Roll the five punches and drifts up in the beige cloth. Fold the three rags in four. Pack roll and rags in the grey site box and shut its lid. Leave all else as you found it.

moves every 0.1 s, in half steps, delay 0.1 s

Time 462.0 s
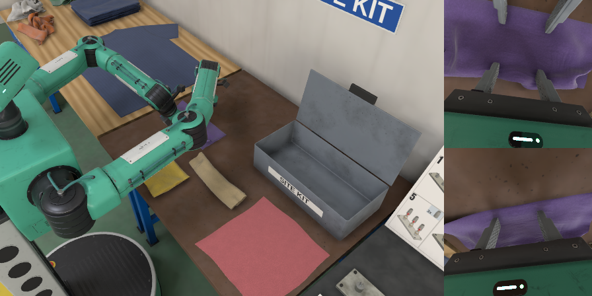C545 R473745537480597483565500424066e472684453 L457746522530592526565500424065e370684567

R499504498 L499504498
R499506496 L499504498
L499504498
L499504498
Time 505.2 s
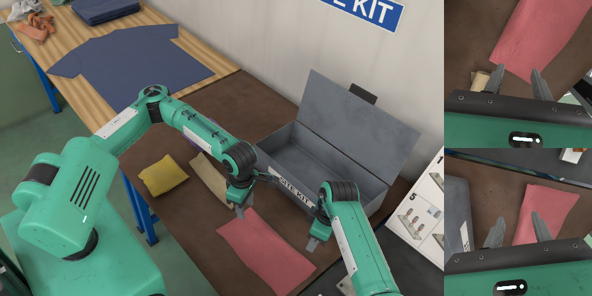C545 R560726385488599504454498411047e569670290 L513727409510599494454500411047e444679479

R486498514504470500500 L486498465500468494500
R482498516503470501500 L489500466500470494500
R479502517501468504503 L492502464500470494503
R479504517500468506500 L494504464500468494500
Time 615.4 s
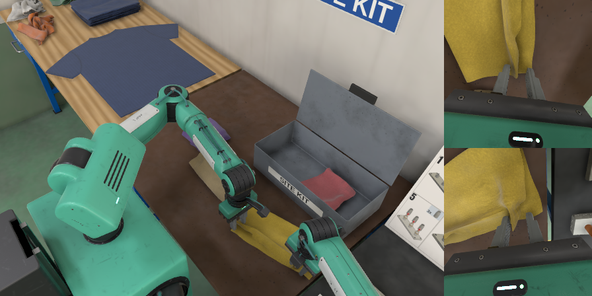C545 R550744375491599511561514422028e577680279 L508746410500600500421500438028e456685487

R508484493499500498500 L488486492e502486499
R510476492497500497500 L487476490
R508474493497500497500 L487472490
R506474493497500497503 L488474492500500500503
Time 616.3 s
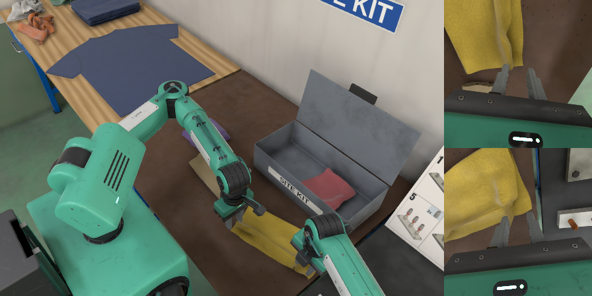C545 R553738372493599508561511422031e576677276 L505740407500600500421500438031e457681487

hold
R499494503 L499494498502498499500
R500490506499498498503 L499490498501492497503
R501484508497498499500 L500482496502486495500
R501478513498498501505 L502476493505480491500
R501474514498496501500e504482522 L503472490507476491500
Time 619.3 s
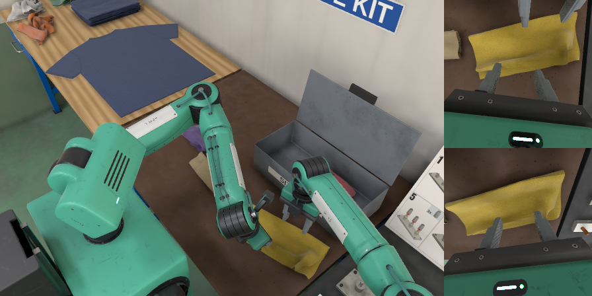C545 R549725399494600494576501435056e579668314 L526726389535586538559512420058e485661456

R489498515497496499503 L515500490499482487500e513500480
R491498514 L514500492497484488500e510504483
R490498513 L512500493498486490500e508504488
R491498510500498500500 L509498494499488492500e507492484
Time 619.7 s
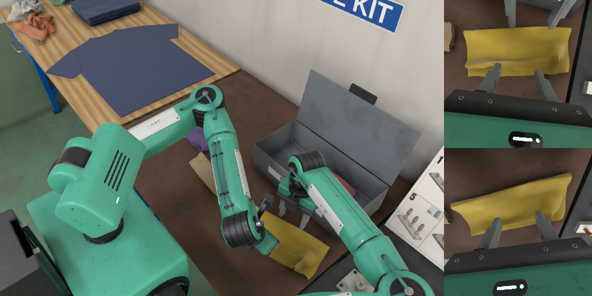C545 R547725402494600492577500436059e579668318 L529726387537583542569506428058e487661453

R495498509 L507498495500492494503e505486485
R496498506 L503498497500494496500e503488490
R495498504 L502498499500496496500
hold
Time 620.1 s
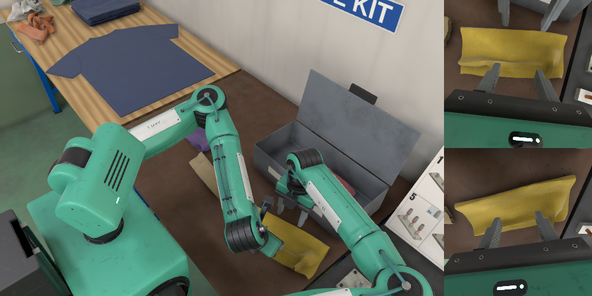C545 R546725404494599492578500437059e579668320 L531726386538581545575502433061e488659449

hold
hold
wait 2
R494508500498500501500 L497508503
R490520502495500504500 L497520508503500497500
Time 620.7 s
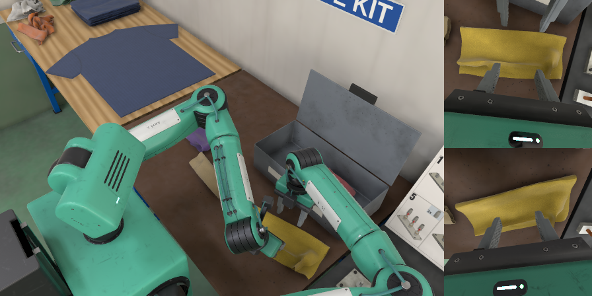C545 R546725404494599492578500437059e579668321 L532727386538581545575501434061e488659449

R488534503493500505500 L494532513505500496500
R486542501493500505500 L495540515505502496500
R485544500495500504500 L497540514504502494500
R489540500496500501500 L496538512503500497500
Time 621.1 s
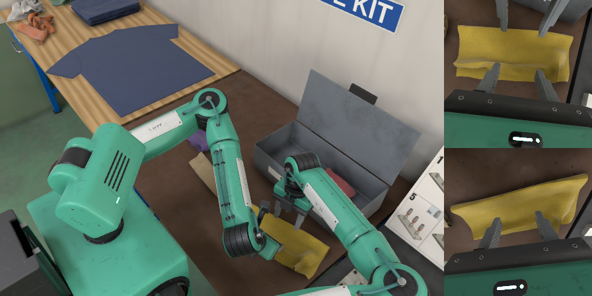C545 R544733404490599488578500437059e579672323 L531733389540579547574502433061e489662449

R493536498 L497536508
R495534498 L498532505
R495528498 L498526501
R497518499 L498520501e502506499
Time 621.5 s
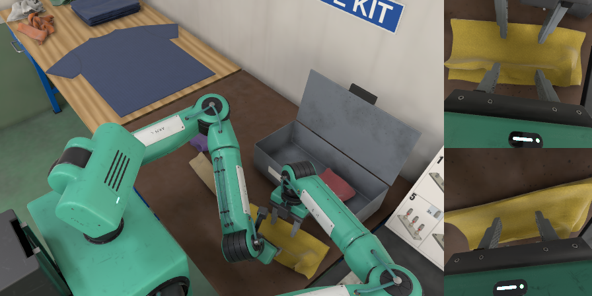C545 R542741404489598486578499437059e579677325 L531742391542577548574501433061e489667450

R497508499 L498508501
hold
hold
hold
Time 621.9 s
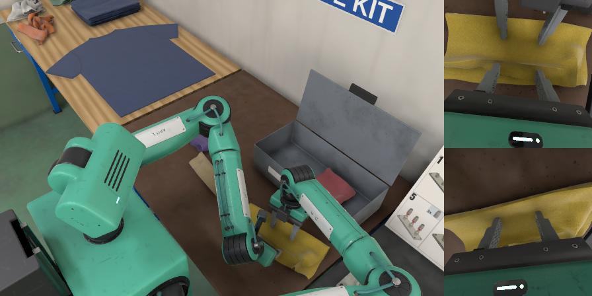C545 R542744404489598486578500437059e579678325 L531745391542577548574501433061e490668449

R498498501 L496500501
R498502501 L496502501
R498504501 L497502499
R498504501 L497502499
R498504501 L498504501
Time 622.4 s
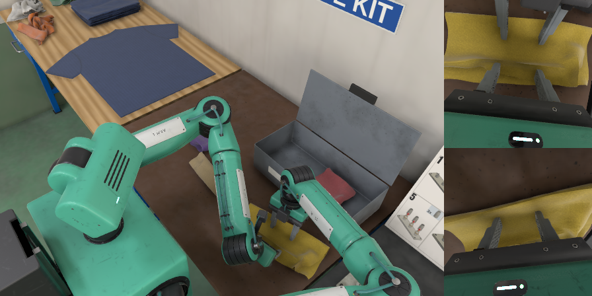C545 R542745404489598486578500437059e579678325 L531745391542577548574501433061e490668449

R497506499 L498504501
R496506500 L498504501
R497504499 L497504499499500498497
R497506499 L497504499
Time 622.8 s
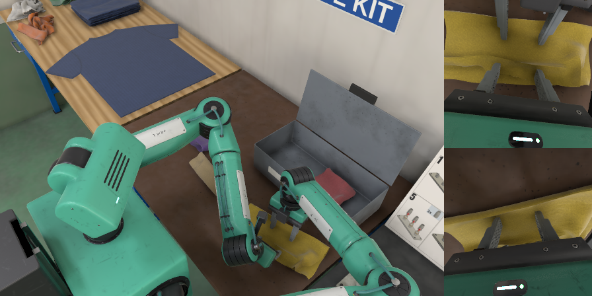C545 R542746404489599487578500437059e579679325 L531746391542577548574501433061e490669449

L498504501500500500500
R497506499498500501494 L498504501501500502496
hold
hold
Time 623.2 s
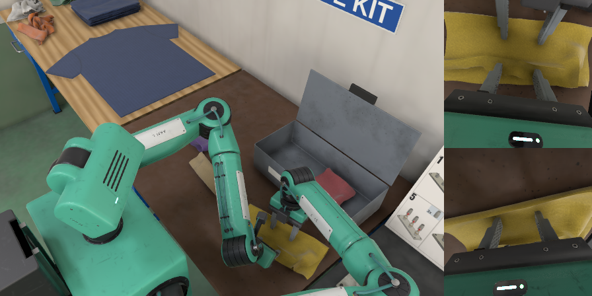C545 R542746404489598487578500437053e579679325 L531746391542577548574501433055e490669449

R497504499
R497504499500500500496 L498504501500500500494
hold
hold
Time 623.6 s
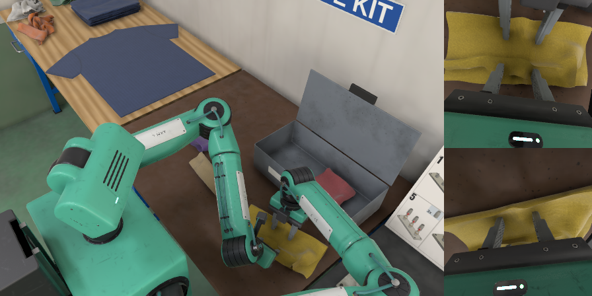C545 R542746404489599487578500437050e579679325 L531746391542576549574501433049e490669449

hold
R498506501500500500494 L499502503498500501496
hold
R497504499 L499504503
hold
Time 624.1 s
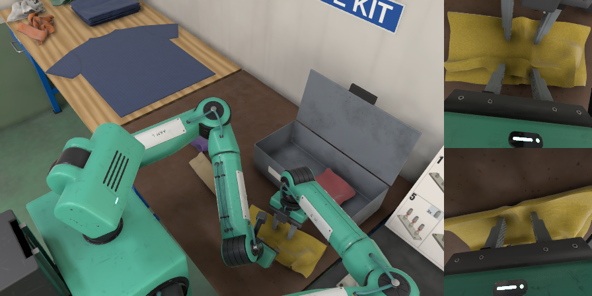C545 R542746404489599487578500437044e579679325 L531746391542577548574501433045e490669449

R498504501498500501496 L498504501500500500495
L499504503
hold
hold
R497506499500500500494 L498504501499500503495
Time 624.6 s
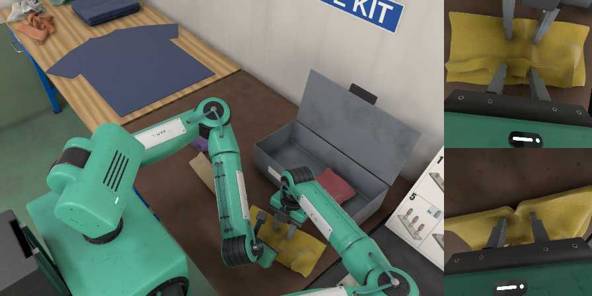C545 R542746404489598486578500437040e579679325 L531746391543577548574501433040e490669449

hold
L499504503500500500500
R499504498
R499504498500500500496 L499504503500500500495
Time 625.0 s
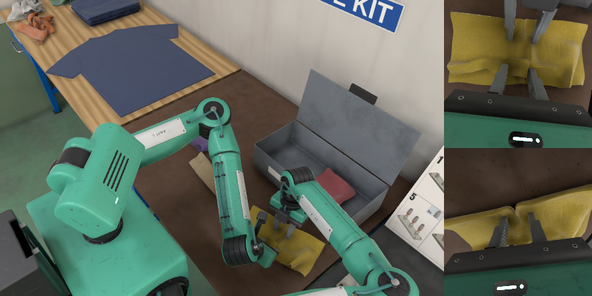C545 R542746404489598486578500437035e579679325 L531746391542577548574501433035e490669449

hold
hold
R498506501
R498506501499500498494 L498504501498500501495
hold
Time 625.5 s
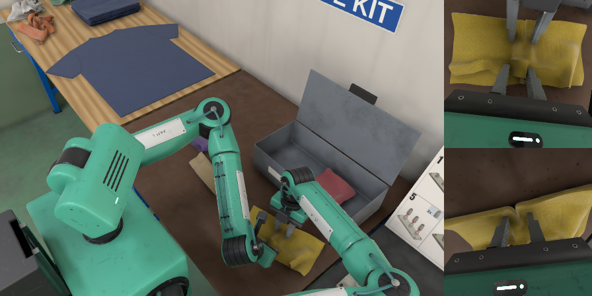C545 R542746404489599487578500437026e579679325 L531746391542577548574501433026e490669449

R497504499
hold
R497504499498500501495 L499504503500500500495
hold
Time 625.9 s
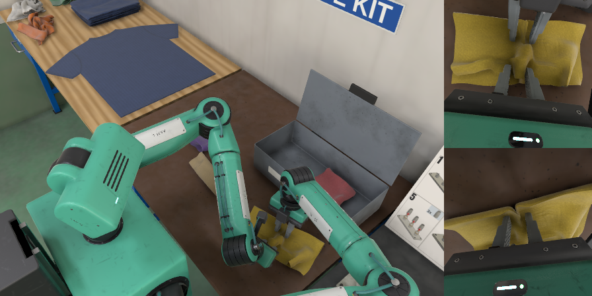C545 R542746404490599487578500437021e579679325 L531746391542577548574501433021e490669449

R498506501500500500500
hold
R497506499500500500495 L499504503499500503495
R497504499
L498504501500500500500
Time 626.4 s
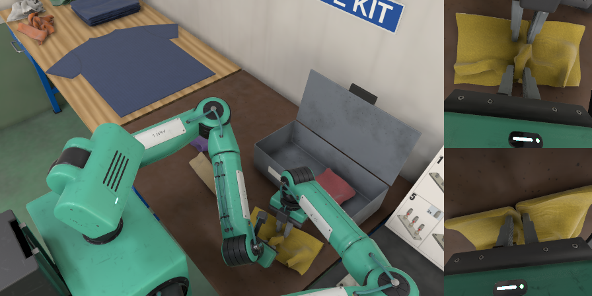C545 R542746404489599487578500437017e579679325 L531746391542577548574501433017e490669449

R497506499
R497506499500500500494 L499504503500500500495
hold
R497504499
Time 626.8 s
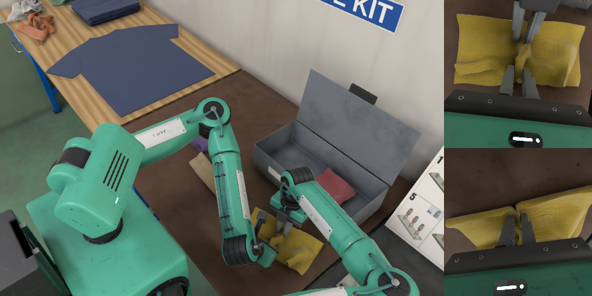C545 R542746404489599487578500437012e579679325 L532746391542577548574501433015e490669449

hold
R498506501498500501494 L497504503498500501493
R498506501498500501494 L499504503498500501493
R498504501 L499504503500500500494
L499504503500500500494
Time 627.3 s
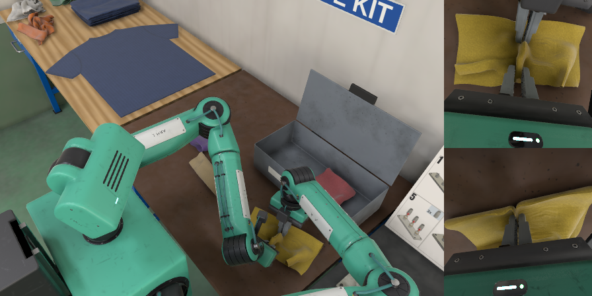C545 R542746404489598486578500437004e579679325 L532746392542577548574501433012e490669450

L499504503501500502494
hold
R497506499
hold
R498504501
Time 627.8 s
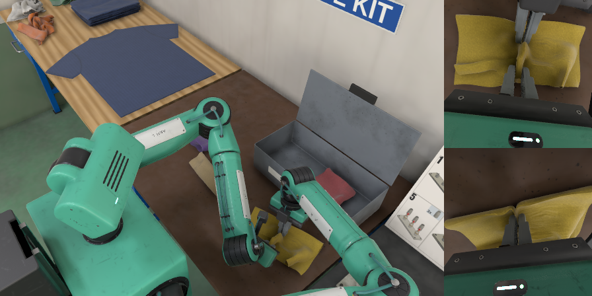C545 R543746404489598486578500437004e579679325 L532746392542577548574501433012e490669449

hold
hold
R498506501
hold
hold
R498504501
hold
hold
hold
R497506499
hold
R498504501
hold
hold
R498506501
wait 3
R497504499
hold
hold
R498506501
hold
hold
R498504501
hold
hold
R497506499
hold
R498504501
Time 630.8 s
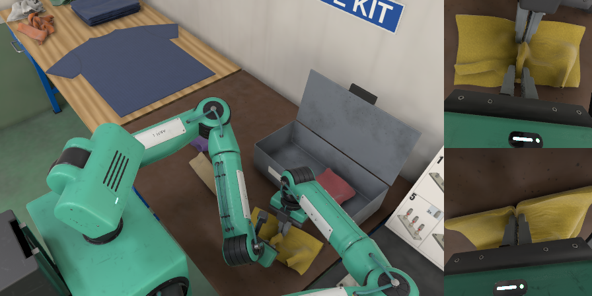C545 R543746404489598486578500437004e579679325 L532746392542577548574501433012e490669449

hold
hold
R497506499
hold
hold
R498504501
hold
hold
R497506499
hold
hold
hold
R498504501
hold
hold
R497506499
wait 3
R498500501 L496500501
R498492501 L496492501
R497480499 L499480503
R496470500 L498470501
R496464500 L496464500
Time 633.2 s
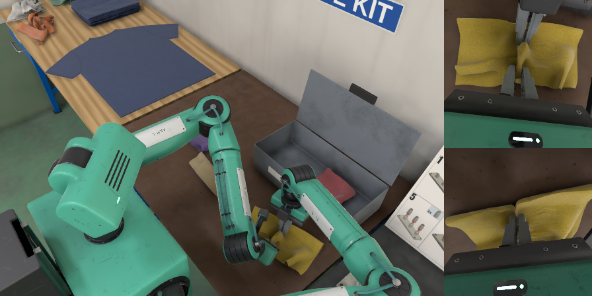C545 R543742404489598486578500437003e579678324 L532743392542577548574502433012e489667450

R497462499 L497462499499500498500
R498464501 L498464501
R498468501 L498468501
R498476501 L498476501e496480500
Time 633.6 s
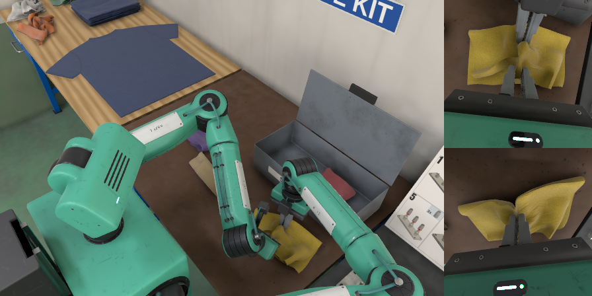C545 R542736404489598486578500437003e579675324 L532736392542577548574501433012e488664451

R498484501 L497484499e497486499
R498490501 L497490499
hold
hold
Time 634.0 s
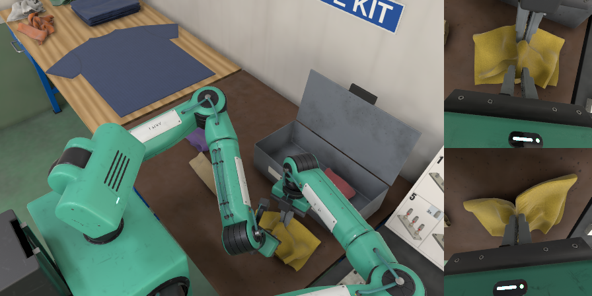C545 R543733404489598486578500437003e579673324 L532733392542577548574501433012e488661451

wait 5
L496500500500500500510
L496500500500500500507
L498498501
hold
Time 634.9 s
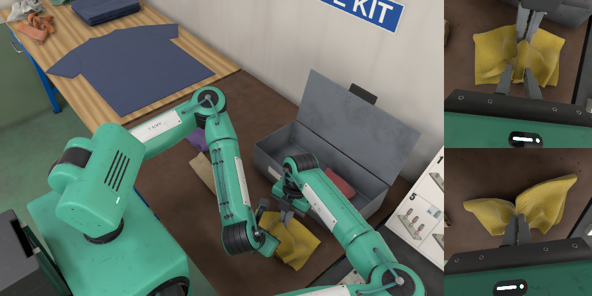C545 R543733404489598486578500437003e579673324 L532733392542577548574501433021e488661451

L498498501500500500510
hold
hold
hold
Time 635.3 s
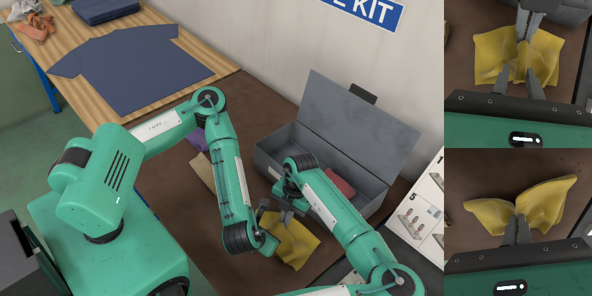C545 R543733404489598486578500437003e579673324 L532733392542577548574501433029e487661451

L494496496500500500504
R497496499 L490494491
R497492499 L484488482
R498490501 L477482475
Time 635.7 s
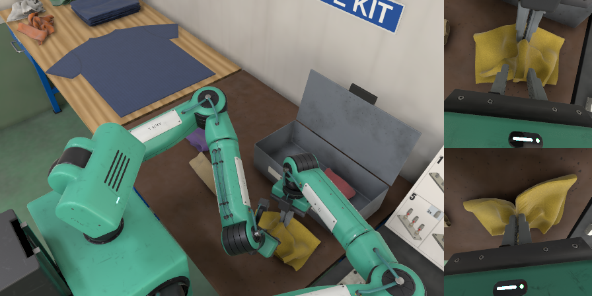C545 R543733404489598486578500437003e579673324 L531733391542577548574501433033e488661451

R498488501 L474480472
R496484500 L474478472e506480478
R496480500 L475478474500500500503e503458471
R498476501 L477478475e502458471
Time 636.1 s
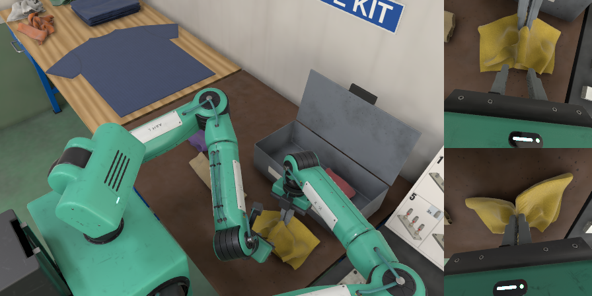C545 R543730404489598486578500437003e579672324 L526729385542577548574501433033e489658446

R498478501 L480480478e502478482
R498482501 L485486484e502492493
R498488501 L490492491
hold
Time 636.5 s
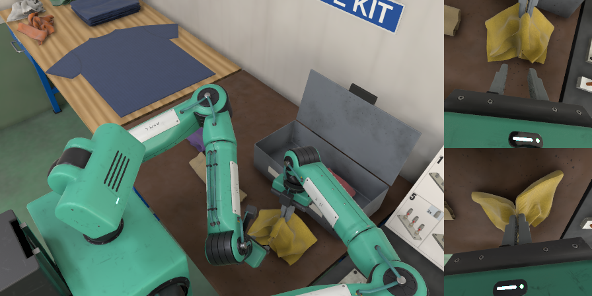C545 R543726404489598486578500437003e578670324 L522725380542577548574501433036e490652442

hold
L498498501
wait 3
R497490499
R498482501
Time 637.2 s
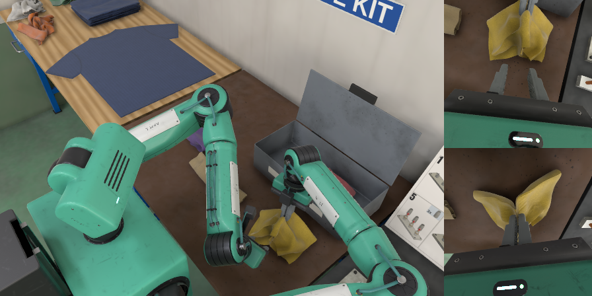C545 R543725404489598486578500437003e578670324 L522724380542577548574501433036e490652441

R496470501
R496460501
R497452499e496476501
R497450499e496472500
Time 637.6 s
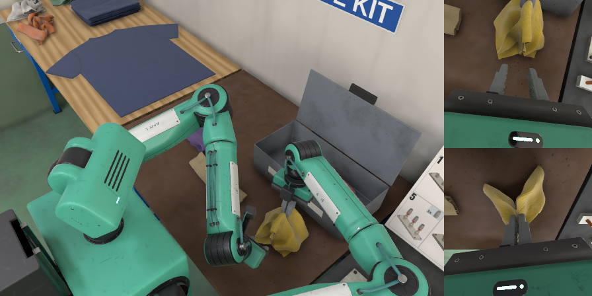C545 R543720404489598486578500437003e578667324 L522724380542577548574501433036e490652441

R498452501
R498456501
R496466501
R498478501
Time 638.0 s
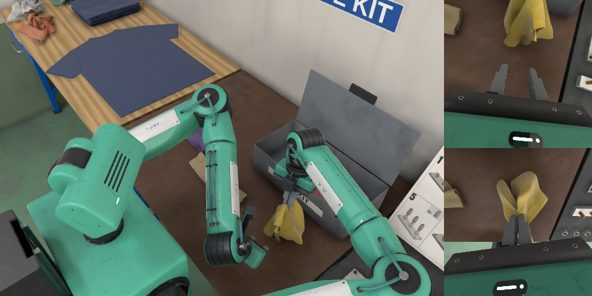C545 R543708404489598486578500437003e577661324 L522724380542577548574501433036e490652441

R497488499
hold
hold
hold
